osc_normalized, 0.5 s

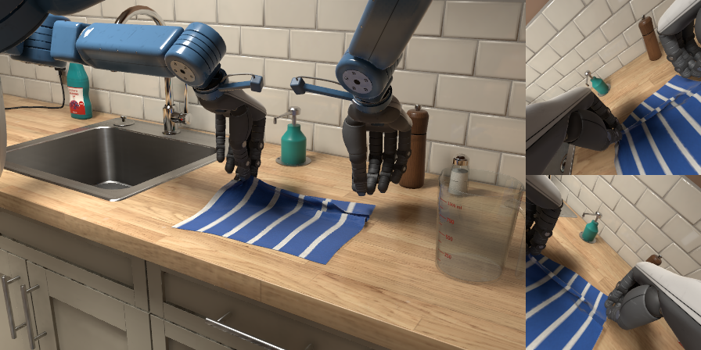R 699 -379 977, 2 0 -100, 97 25 2, 0, tips 19 60 176, 30 74 179, 5 73 178, -18 74 173, -39 77 155. L 646 -151 977, 2 0 -100, -99 -13 -2, 0, tips 23 -61 177, 31 -77 180, 7 -72 179, -18 -70 173, -39 -73 155. Camera -228 -779 1347, 78 52 -33, 56 -83 0

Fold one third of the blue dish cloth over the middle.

[-0.052, 0.103, -0.059, 0.002, 0.002, 0.113, 0.34, 0.000, -0.161, 0.007, 0.000, 0.152, 0.001, 0.004, 0.147, -0.001, 0.000, 0.140, 0.000, 0.004, 0.134, -0.002, -0.001, 0.000, 0.005, -0.004, -0.005, -0.162, 1.00, 0.000, 0.000, 0.000, 0.000, 0.000, 0.000, 0.000, 0.000, 0.000, 0.000, 0.000, 0.000, 0.000, 0.000, 0.000]
